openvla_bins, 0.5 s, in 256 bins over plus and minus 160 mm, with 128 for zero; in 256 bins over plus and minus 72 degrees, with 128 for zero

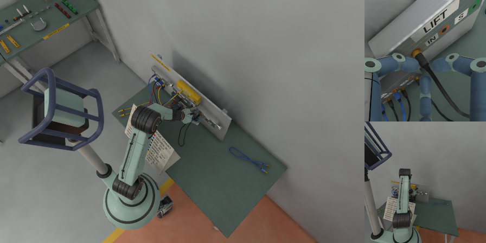R 97 -31 1465, 68 3 73, -23 96 18, 23, tips 0 -19 133, 17 10 132, -17 10 133. Base. Camera 2278, -2 -43 -90

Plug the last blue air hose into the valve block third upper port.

112 124 108 128 128 128 41 128 128 128 128 128 128 128 128 128 128 128 128
